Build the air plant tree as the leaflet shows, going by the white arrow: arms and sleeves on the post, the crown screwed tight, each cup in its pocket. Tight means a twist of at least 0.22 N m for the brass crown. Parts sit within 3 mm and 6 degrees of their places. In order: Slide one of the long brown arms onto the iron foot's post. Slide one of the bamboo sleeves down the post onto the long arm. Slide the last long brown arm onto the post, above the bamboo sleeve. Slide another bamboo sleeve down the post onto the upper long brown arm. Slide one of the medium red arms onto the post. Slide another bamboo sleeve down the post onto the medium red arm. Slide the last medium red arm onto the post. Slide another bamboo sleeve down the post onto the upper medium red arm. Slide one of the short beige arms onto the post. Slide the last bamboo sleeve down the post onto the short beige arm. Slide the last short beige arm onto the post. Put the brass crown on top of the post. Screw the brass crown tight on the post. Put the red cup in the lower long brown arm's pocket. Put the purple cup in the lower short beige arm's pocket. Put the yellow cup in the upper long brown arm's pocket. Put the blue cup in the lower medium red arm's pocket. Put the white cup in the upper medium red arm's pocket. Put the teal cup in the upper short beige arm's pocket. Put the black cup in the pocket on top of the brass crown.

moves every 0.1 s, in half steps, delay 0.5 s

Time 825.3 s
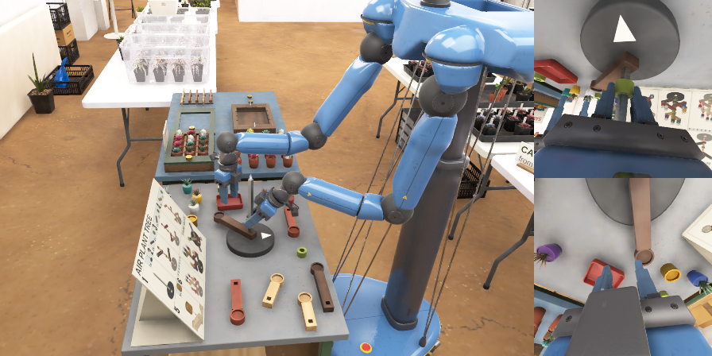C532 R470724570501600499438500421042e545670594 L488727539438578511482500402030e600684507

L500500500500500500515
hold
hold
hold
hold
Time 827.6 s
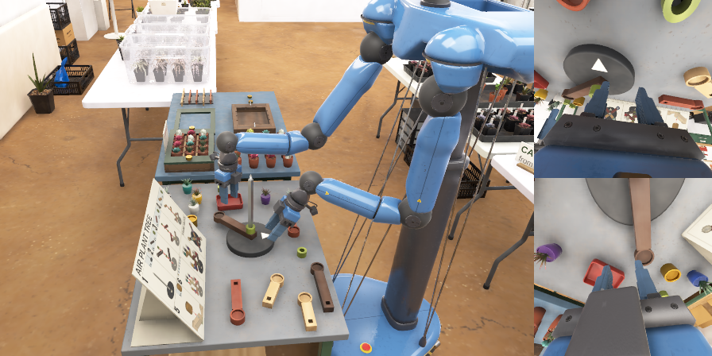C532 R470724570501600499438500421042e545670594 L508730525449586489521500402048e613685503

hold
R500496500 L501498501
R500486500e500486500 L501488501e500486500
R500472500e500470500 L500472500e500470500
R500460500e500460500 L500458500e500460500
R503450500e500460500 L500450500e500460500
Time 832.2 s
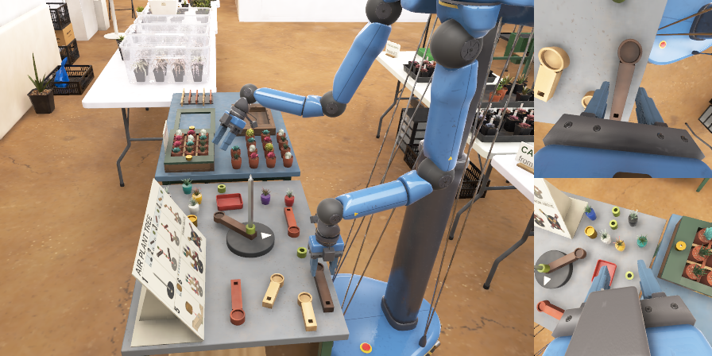C532 R456693615449578464443500582051e563647617 L547733488500600501599500512048e622652506

L501512501
L501528501500502500500
L501542501
L500548500
L500540500
L501526499
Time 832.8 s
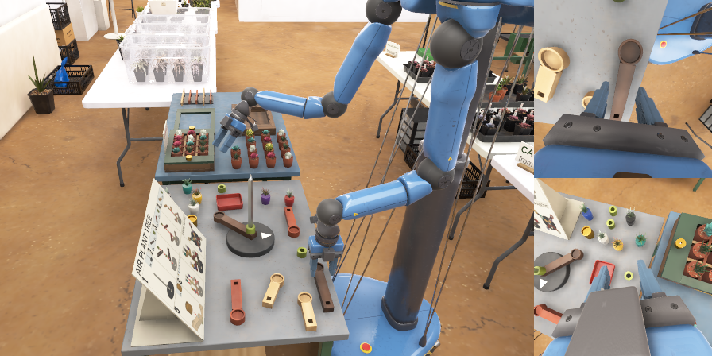C532 R456696616448578465444500583051e564648617 L547733488500600500599500512048e622652506

L501512499
L500502500
hold
L500498500500500500469
hold
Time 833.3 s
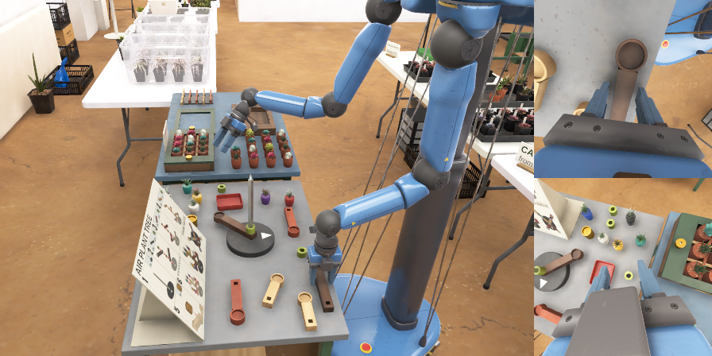C532 R456696616448578465444500583051e564648617 L547744488500600500599500511048e618653505

L500500500
hold
hold
hold
hold
hold
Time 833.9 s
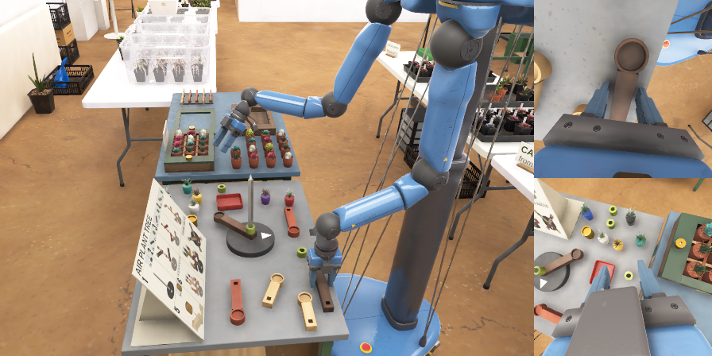C532 R456696616448578465444500583051e564648617 L547745488500600500599500511048e618653505

L500488500
L500472500
L499450501500506500500
L493434504500514500500
L479428506499532499500
L466434510499552499500
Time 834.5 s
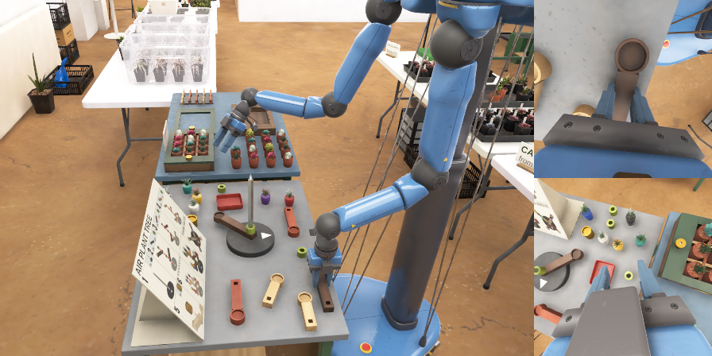C532 R456696616448578465444500583051e564648617 L547744488500600500599500511029e618653505

L457444513500564500500
L456452514500566500500
L456456514500566500500
L456458514500564500500
L456460514501564499500
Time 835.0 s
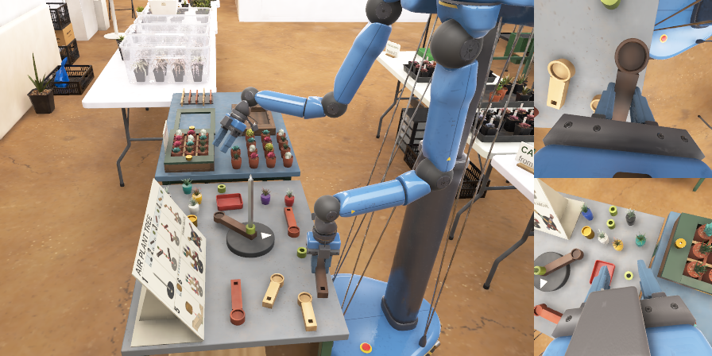C532 R456696616448578465444500583051e564648617 L543728489500600500599500487029e619653505

L453460517500566500500
L450458520500566500500
L448456524500564500500
L445454527500562500500
L444454528500562500500
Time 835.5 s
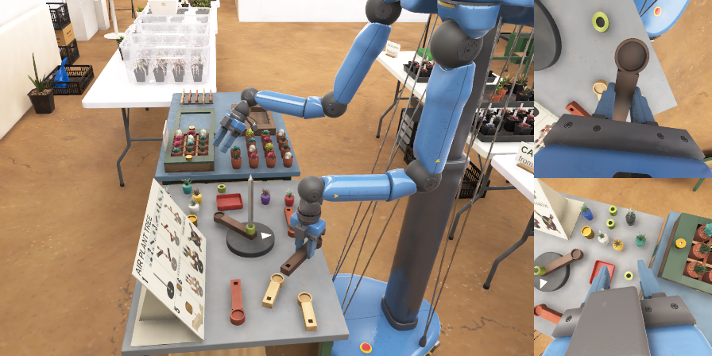C532 R456696616448578465444500583051e564648617 L532717493500600500576500435029e612653504

L440452529500562500500
L437450532500562500500
L437448535500560500500
L435448536500558500500
L435448536500560500500
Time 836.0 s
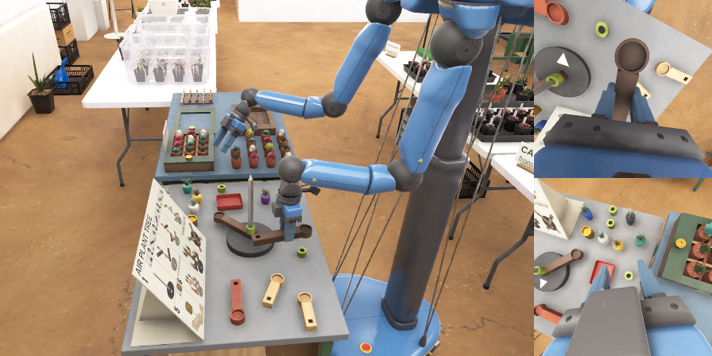C532 R456696616448578465444500583051e564648617 L516703500500600500519500402029e595652503

L438450536500562500500
L444454534500562500500
L448458530500562500500
L455464525500564500500
L461468523501566501500
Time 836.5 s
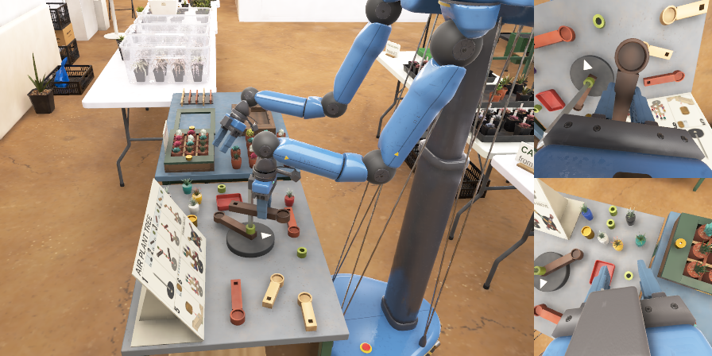C532 R456696616448578465444500583051e564648617 L498690509500600500461500408029e576646505

L467472517501566501500
L473476515500566500500
L480482514499568501500
L486486508499568501500
L490490504500566500500
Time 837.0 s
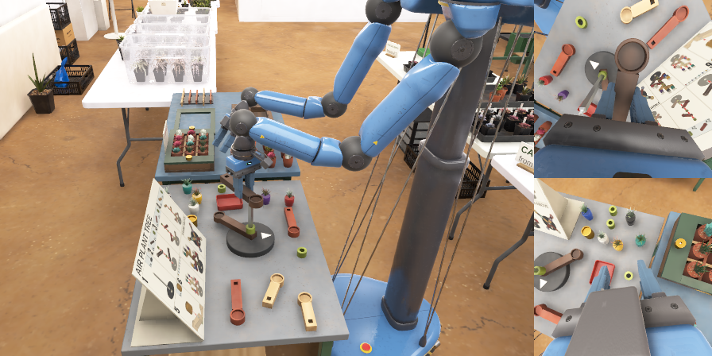C532 R456696616448578465444500583051e564648617 L484679517500600500415500447029e561638509

L490490504500566500500
L493492504500564500500
L494492503500558500500
L494494503500548500500
L496494504500538500500
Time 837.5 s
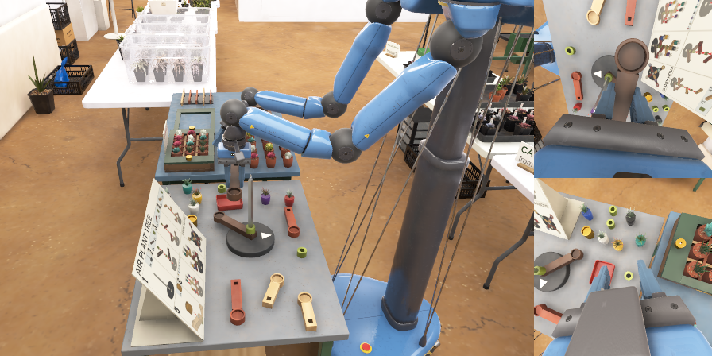C532 R456696616448578465444500583051e564648617 L478675520500600499400500509029e556634510

L497496503500526500500
L500496500500514500500
L500498500500506500500
hold
hold
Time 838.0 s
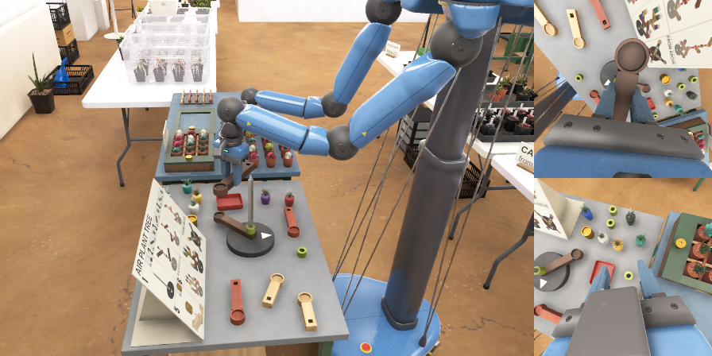C532 R456696616448578465444500583051e564648617 L476673521500600499417500556029e554632511

L501510499
L503520497503502500500
L503524497
L501522499500500500500
L500522500
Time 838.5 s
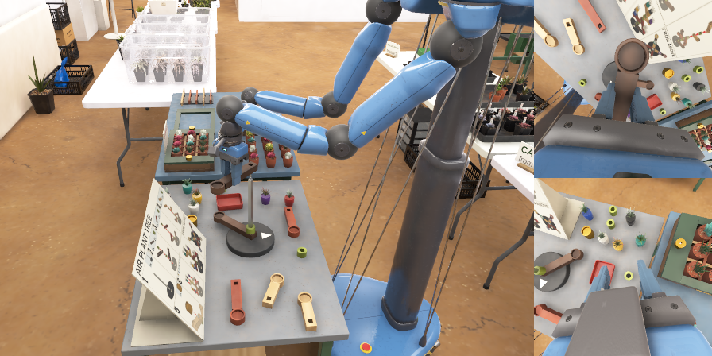C532 R456696616448578465444500583051e564648617 L476673521500600499421500562029e553632511

L501522501
L501520501
L500516500
L503512500
L503504500
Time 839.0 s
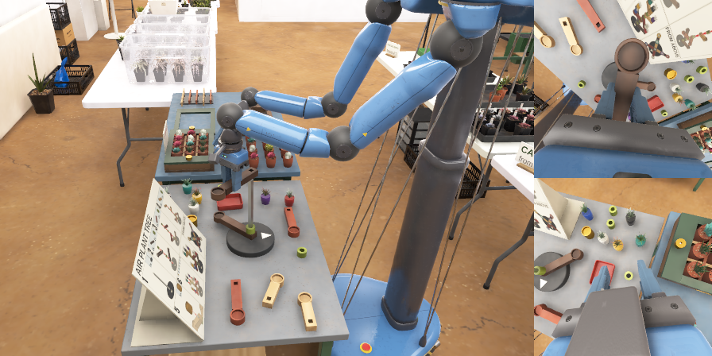C532 R456696616448578465444500583051e564648617 L476679520500600500422500562029e555633511

hold
hold
L501510501
L501522501
L500536500
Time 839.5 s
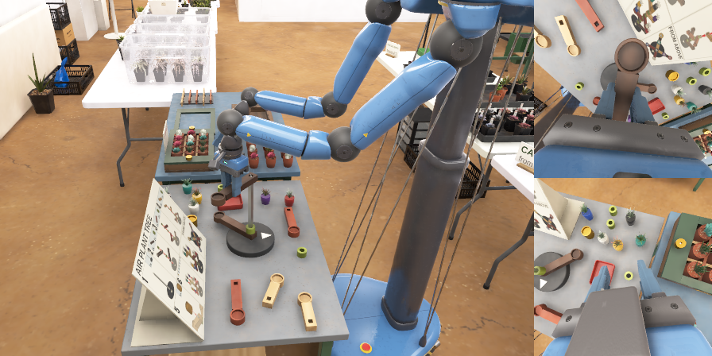C532 R456696616448578465444500583051e564648617 L476683520500600500422500562029e555633511

L500546500
L500540500
L501524501
L503510500
hold
hold
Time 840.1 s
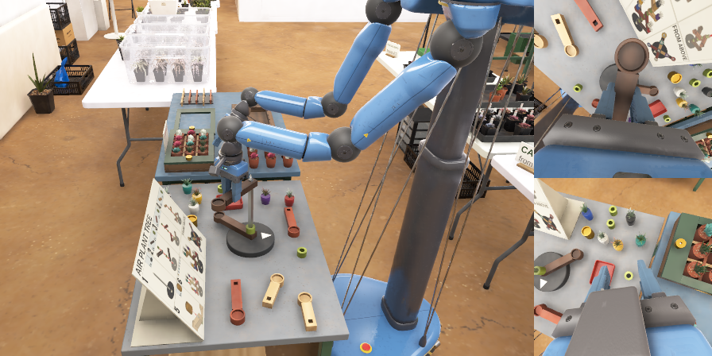C532 R456696616448578465444500583051e564648617 L476690521500600500422500562029e555634511

hold
R500502500 L500502500
R500512500e499512501 L500512500e500510500
R500524500e500526500 L500524500e500528500
R500536500e500538500 L501536501e500540500
R500546500e500542500 L501546501e500542500
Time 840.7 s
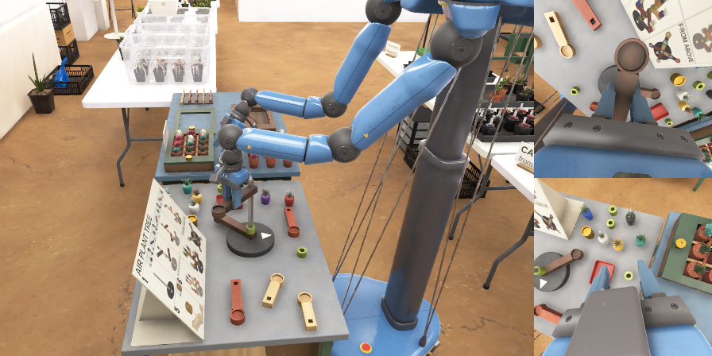C532 R456696616448578465444500583051e564648617 L476694520500600500421500562029e556634510

R500552500e500542500 L500554500e500542500
R501546501e500542500 L500546500e500542500
R501540501e500542500 L503538500e500542500
R503538500e500540500 L503536500e500542500
R501538499e500540500 L501538499e500540500
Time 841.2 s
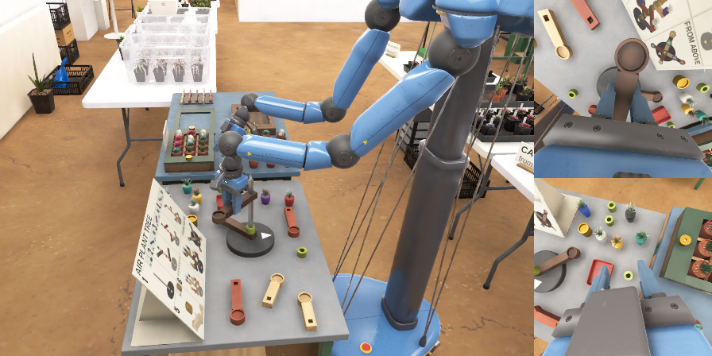C532 R456703616448578465444500583051e564653617 L476701521500600500422500562029e556639510

R500540500e500540500 L500542500e500540500
R500540500e500540500 L501540501e500540500
R500538500e500540500 L501536501e500540500
R500538500e500540500 L501538501e500540500
R500538500e500540500 L501540499e500540500
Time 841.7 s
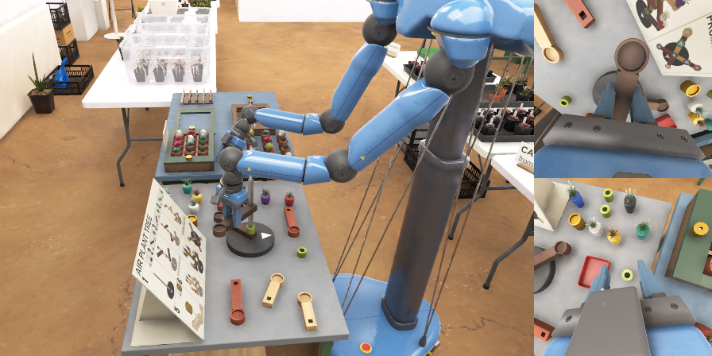C532 R456716616448578465444500583051e564667617 L476714520500600500422500562029e556653510

R501534501e500540500 L501534499e500540500
R501522501e500538500 L500522500e500538500
R501510499 L501510501
hold
hold
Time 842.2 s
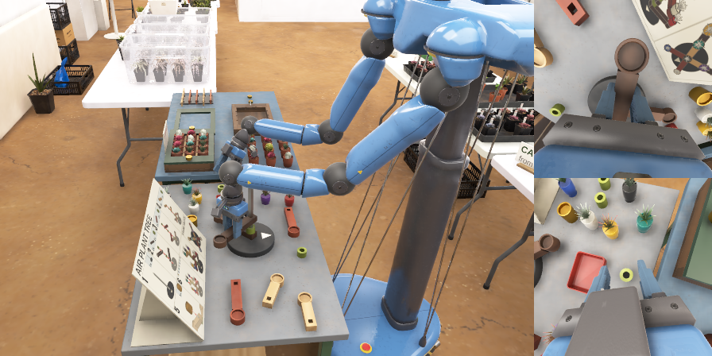C532 R456728616448578465444500583051e564678617 L476726521500600500422500562029e556664510

hold
hold
hold
hold
hold
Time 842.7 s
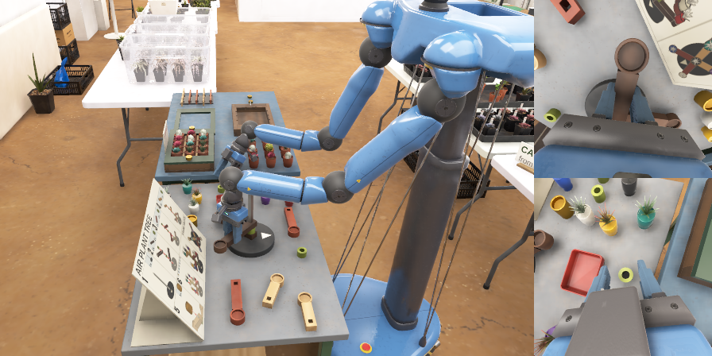C532 R456731615448578465444500583051e564683617 L476729521500600500422500562029e556669511

R501512501 L501500499500500500513
R500528503
R499544501
R500552500
R501544499
R503528500 L500498500
R503512500
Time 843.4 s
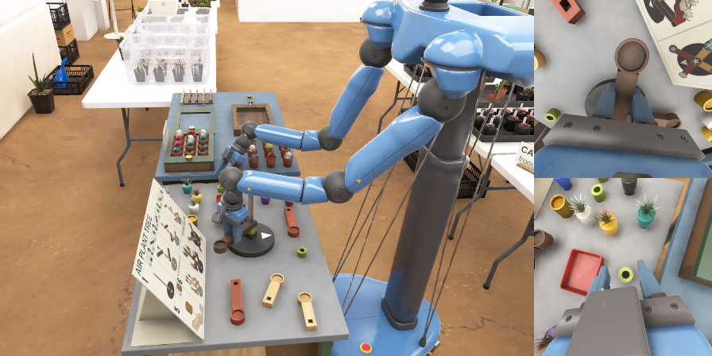C532 R456732616448578465443500583051e564683617 L476729521500600500422500562029e556669510

hold
hold
R500500500500500500469
hold
hold
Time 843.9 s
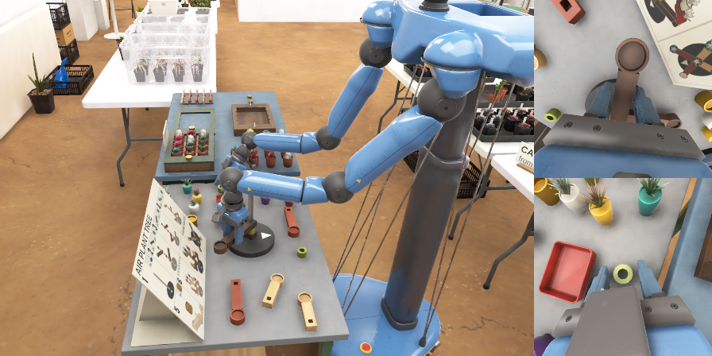C532 R456743616448578464443500582051e563682618 L476729520500600500422500562042e556669510

R500498500
hold
hold
hold
hold
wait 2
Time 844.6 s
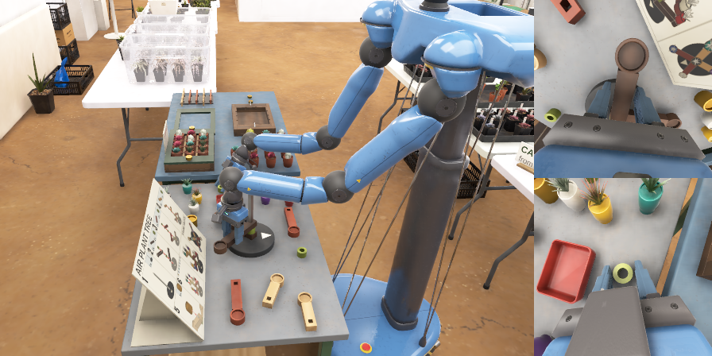C532 R456744616448578465443500582034e563682618 L476729520500600500422500562042e556669510

R500488500 L501488501
R500472500 L501474501
R503452497 L501454499
R505434490500498500500 L502442493500498500500
R509420469500496500500 L504446475501490499500
R514414445500492500500 L506464453504480496506
R519420427500490500500 L509492431507470496500
R522426416499488499500 L511516413509462495500
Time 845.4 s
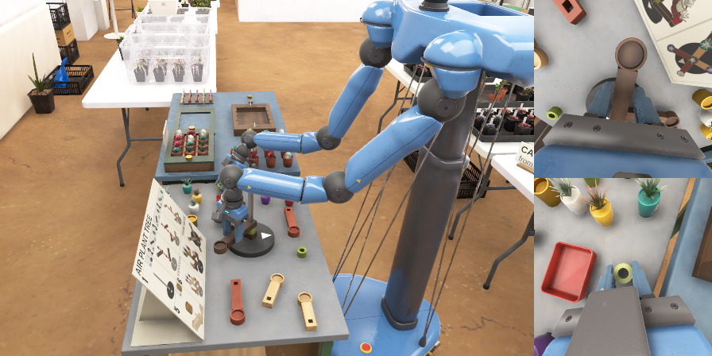C532 R456741616448578465444500583032e563682617 L476726521500600500422500562042e556669511

R527428412499490499500 L513528403509458495500
R530428415500492500500 L512528401507456496500
R531426416 L513528403509456497500
R532426415 L511526404510458499500
R532428415497498500500 L510526411507460499500
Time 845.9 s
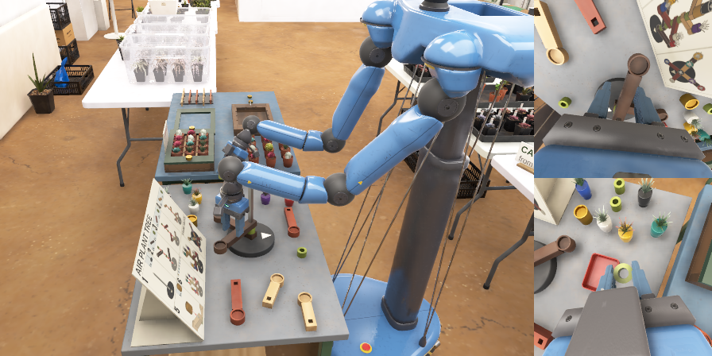C532 R459720605450578463440499580032e567684614 L478716511501600503414499550042e556669506

R532428418 L507526420506464500500
R532428418500500500500 L506530439506474500500
R534428416 L504532461503482500500
R537432416499502499500 L502526482
R538438418499504499500 L500516494500498500500
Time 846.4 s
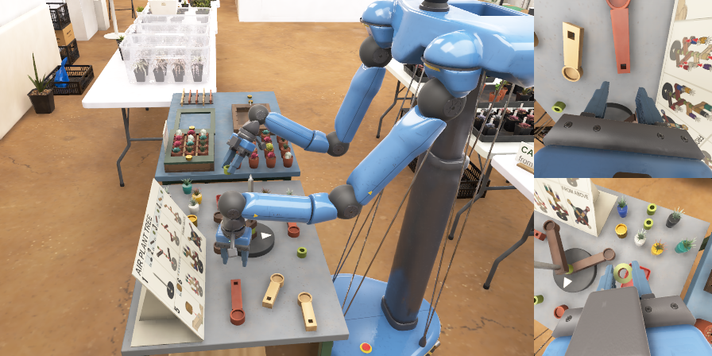C532 R469698579452578460436499576032e569684608 L481724482501599514400500507048e559670490

R539452419500506500500 L500508500
R541464423500508500500
R537478437499508499500
R528488451500508500500
R519494468500506500500
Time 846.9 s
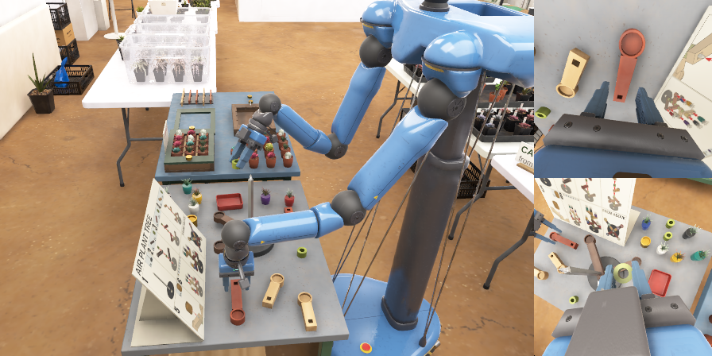C532 R477680559452578460436500577032e566683601 L483731470498598517401500489048e559669486

R512496481
R506498492
hold
hold
R500512500
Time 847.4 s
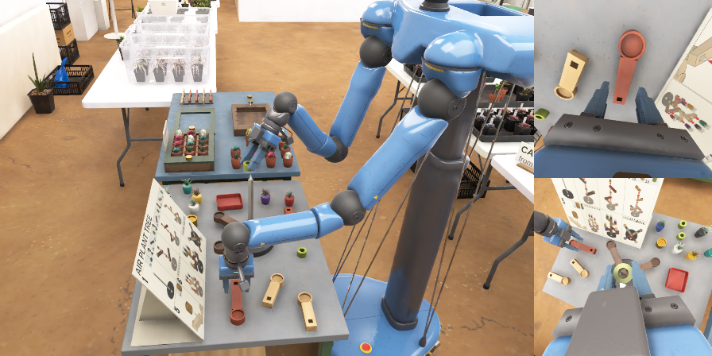C532 R487671540449578464442500582032e565681592 L483733470499598517401500489048e559669485

R500522500499502501500
R500524500
R500522500
R500524500
R500524500
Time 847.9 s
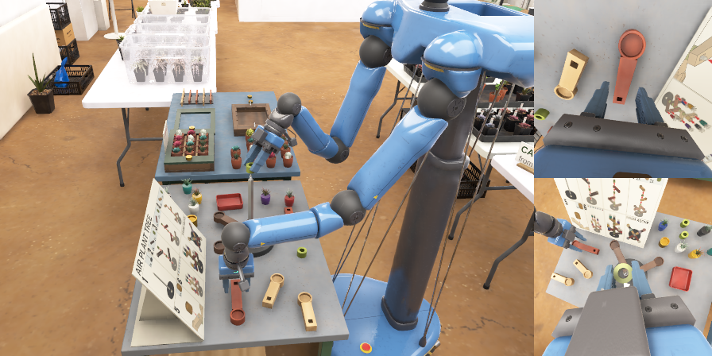C532 R489671537449578464443500582032e566681591 L483733470499598517401500489048e559669485

R501528501
R501536501
R501556499
R501574499
R500586500
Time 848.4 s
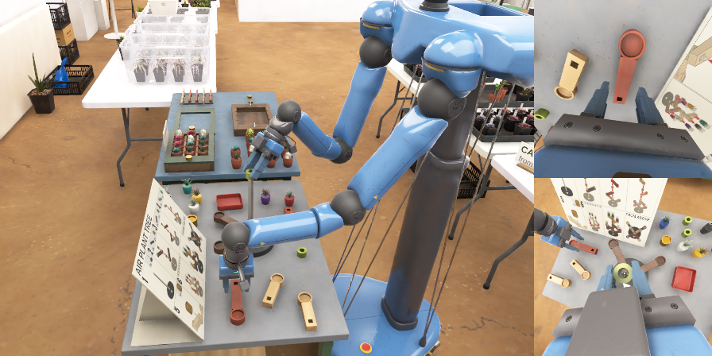C532 R489677537448578464444500583032e570683593 L483733470499598517401500489048e559669485

R500590500
R501590499
R501588499
R501578499
R500564500
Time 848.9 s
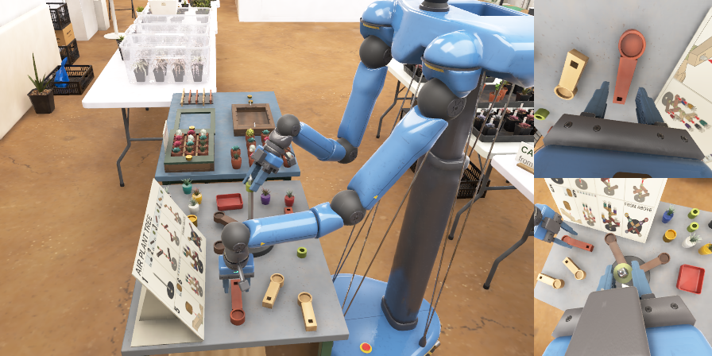C532 R489691537448578465444500583032e576685598 L482732470499598517401500489048e559669485

R501544499
R501526499
R501510499
R500504500
hold
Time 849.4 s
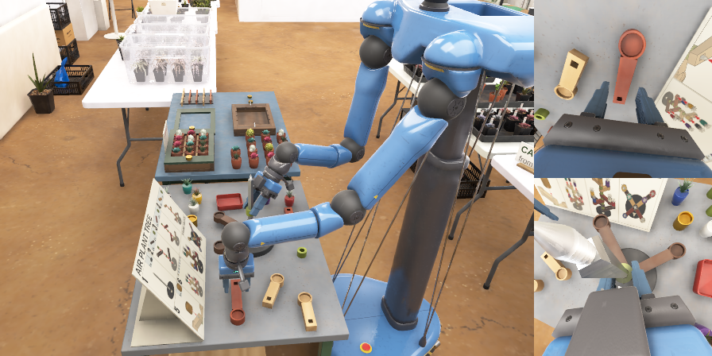C532 R489717537448578464444500583031e584687603 L483732470499598517401500489048e559669485

hold
R500502500501500499514 L500514500
L500528500
L500542500
L499550499
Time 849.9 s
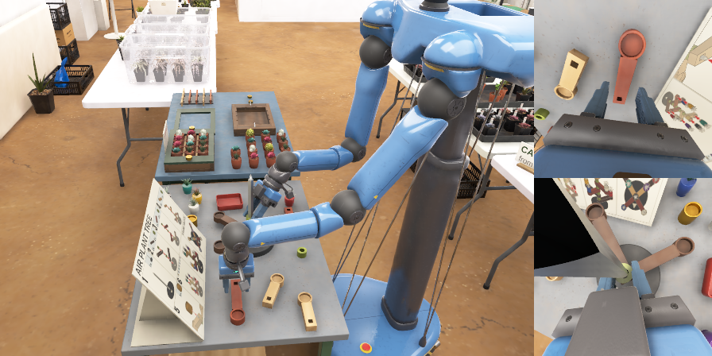C532 R489721537448577464444500583031e584687603 L483732470498598517401500489048e559669485

L500542500
R500498500 L501526499500500503500
L500510500
hold
L500500500
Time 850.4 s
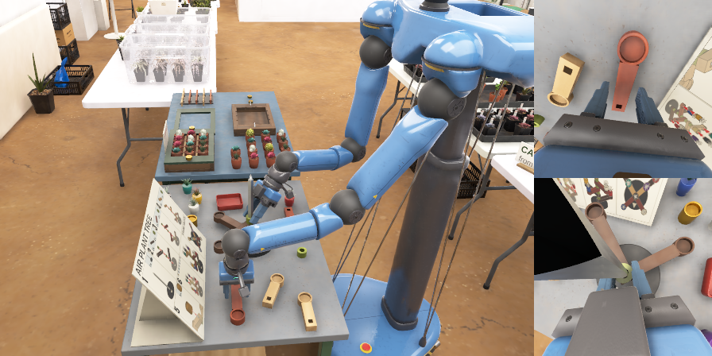C532 R489722537448578465444500583037e584687603 L483740470499598517401501489048e558668485

L500500500500500500469
hold
hold
hold
hold
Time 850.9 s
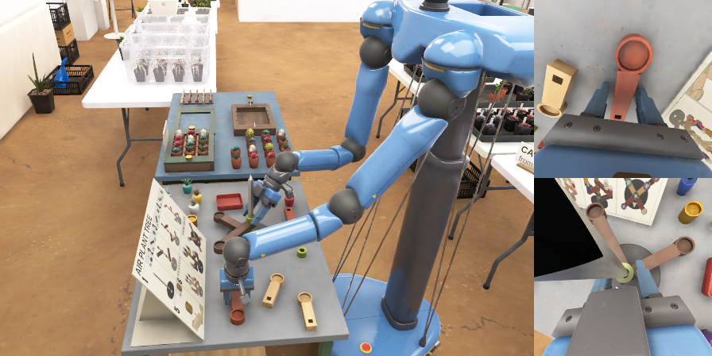C532 R489722537448578465444500583045e584687603 L483745470498598518401500489048e557668485

hold
hold
hold
R506490503 L500488500
R514480509 L500474500
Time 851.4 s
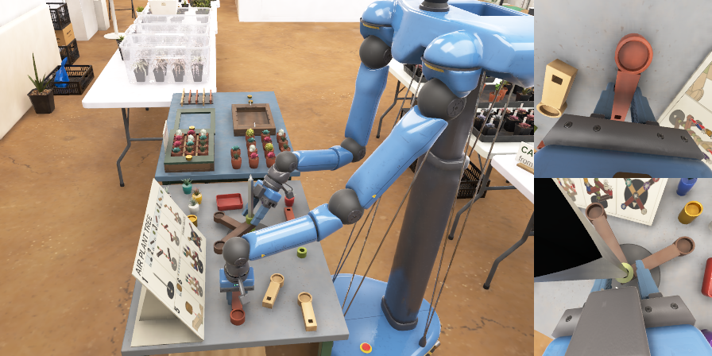C532 R489722537448578465444500583045e584687603 L482745470498598518401500489030e557667485

R524466516 L503454503
R530454524 L504436507500496500500
R530448538 L506428530500486500500
R522448550500500500506 L511432558501474499500
R508460567 L514442580500464497500
R493474575 L517452591500460497500
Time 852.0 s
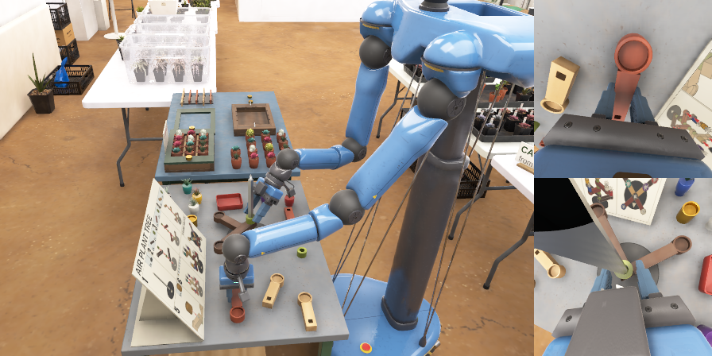C532 R491719539448578465444500583045e585687604 L482741470498598518401499489029e558668485

R490494562 L517458597501458499500
R492510544500500500500 L517458597503456500500
R496516523 L517458594501456499500
R500516506 L518458593501456499500
R500510500 L516462584500460500500
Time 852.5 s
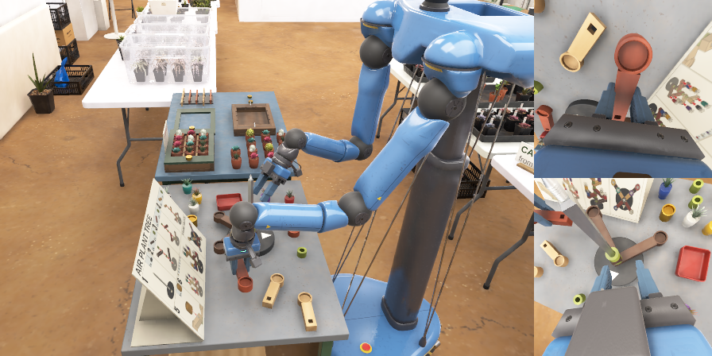C532 R496706554448578465444500583051e593688609 L485722486493599516407500464029e567675494

L515470571500468500500
L508478550503478500500
L503486530503486500500
L501492513
hold
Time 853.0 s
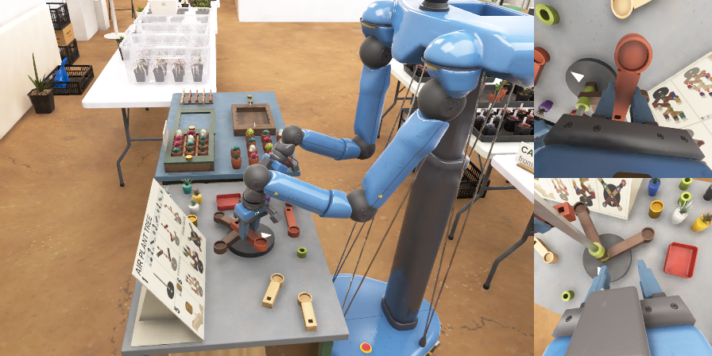C532 R495709560448578464443500582051e595688610 L490712509488599512427500432029e572679502

L500500500500500500500
hold
L501498501
R500494500 L501492501
R500480500e500482500 L500480500e499482501
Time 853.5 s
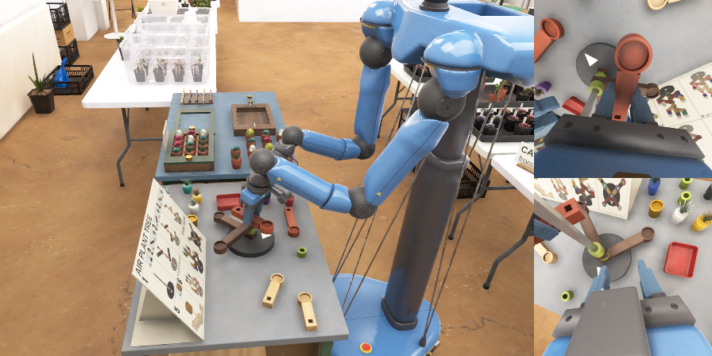C532 R494709560448578465444500583051e595688611 L491707519486598511438500422029e573679506

R500466500e501464501 L500466500e500464500
R501456501e501456501 L500456500e500456500
R503450500e499458499 L503448500e497456500
R501450499e497458500 L501448499e496458501
R500456500e499460499 L500456500e497458500
R500460500e500460500 L500460500e499460501
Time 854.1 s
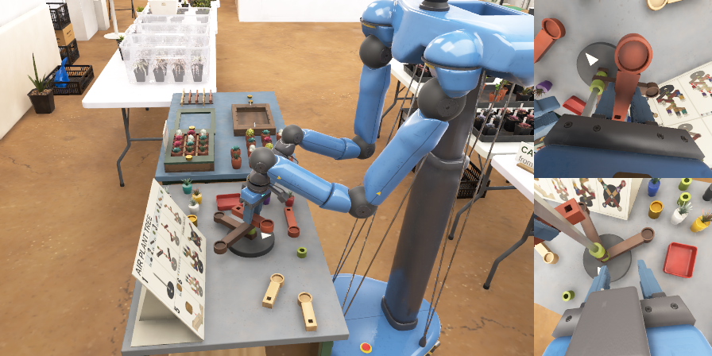C532 R494706560448578465444500583051e595684610 L491704519486598511438500422029e573675507

R500460500e500460500 L500460500e500460500
R500460500e500460500 L500460500e500460500
R500460500e500460500 L500462500e500460500
R500460500e500460500 L500460500e500460500
R500460500e500460500 L501460501e500460500
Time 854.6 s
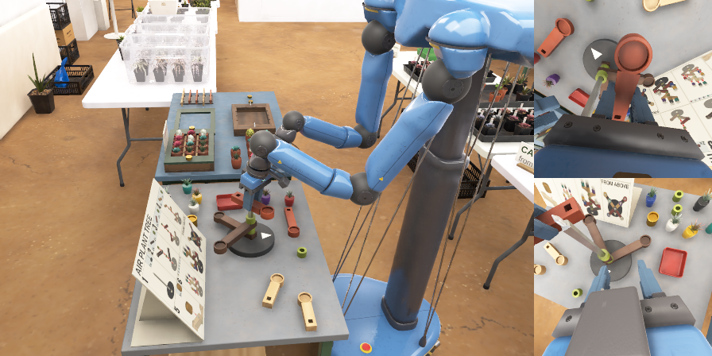C532 R495694560448578465444500583051e595675610 L491692519486598511438500422029e573666507

R500458500e500460500 L501458501e500460500
R500460500e501460501 L501460499e500460500
R500468500e504460502 L501468499e503460500
R500482500e504468502 L500482500e503470500
hold
